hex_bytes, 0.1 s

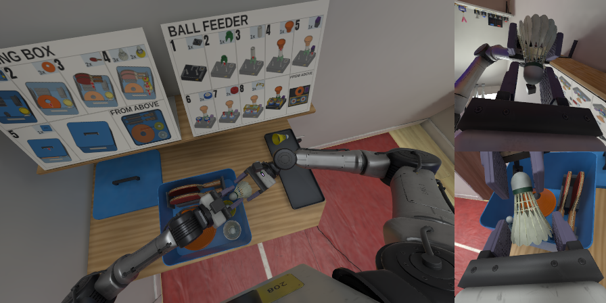R 62 599 113, -75 41 -51, -57 0 82, 65. L 23 554 83, 79 27 55, -57 -1 82, 36. Base. Head -21 67. Camera 1654, 0 92 40, 100 0 0

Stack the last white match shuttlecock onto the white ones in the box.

800800800800800800531800800800800800800C34800800800800800
